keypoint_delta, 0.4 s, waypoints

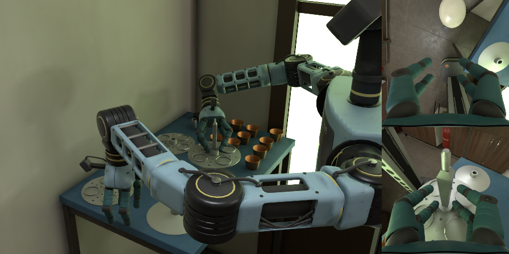R 76 685 1240, 7 58 -82, -100 0 -9, 42, tips 19 -29 131, 19 29 131, -19 21 133, -19 -20 133. L -150 623 823, 0 100 0, 19 0 98, 49, tips 19 33 131, 19 -32 131, -19 -32 131, -19 32 131. Base. Camera 825, 0 45 89, 100 0 0

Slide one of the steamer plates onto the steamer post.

R500515499504501501495501501t500500500i500500500m500486496r500514496 L500500500500500500500500500t500499500i500500500m500500500r500500500 B500500500
